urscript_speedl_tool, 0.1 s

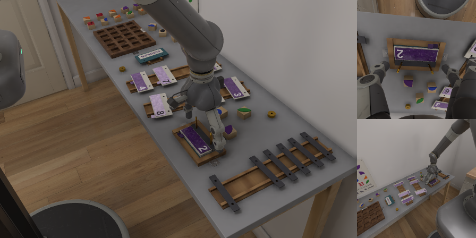R 24 671 726, -1 100 2, -49 -2 87, 136, tips 0 -82 176, 30 121 160, 0 77 179, -30 119 161. Camera 723, -4 66 75, 100 7 0

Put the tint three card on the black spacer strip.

speedl(in_tool([-0.042, 0.033, -0.199, 0.01, -0.01, 0.07]), a=5)
rq_move(29)
set_thumb([0.000, 0.015, 0.010])
set_index([0.000, 0.004, -0.010])
set_middle([0.000, 0.000, 0.000])
set_ring([0.000, 0.000, 0.000])
